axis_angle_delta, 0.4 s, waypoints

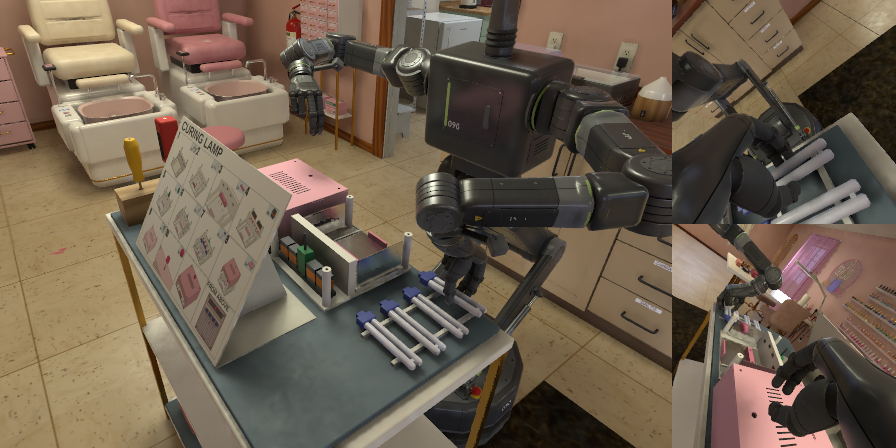R 373 -235 204, 19 37 -91, 41 81 42, 14, tips 15 32 125, 24 61 126, 6 61 125, -10 40 66, -21 40 59. L 414 263 47, 14 1 -99, 99 0 14, 21, tips 15 -28 124, 24 -64 125, 6 -64 125, -10 -41 58, -21 -40 53. Base. Camera 979 609 577, -53 -66 -53, -79 62 2

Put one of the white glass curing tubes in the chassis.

right position: 0.0 0.0 0.0; thumb: 0.0 0.0 0.0; middle: 0.0 0.0 0.0; ring: 0.0 0.0 0.0; little: 0.0 0.0 0.0
left position: 0.7 -4.5 8.0; rotation: 0.03 0.00 1.00 22.4; gripper: 0.6; thumb: 0.2 -1.8 -0.5; index: -0.1 0.7 -0.3; middle: -0.1 0.8 -0.3; ring: 0.0 -0.1 -0.2; little: 0.0 0.0 0.0
base: 0.0 0.0 0.0
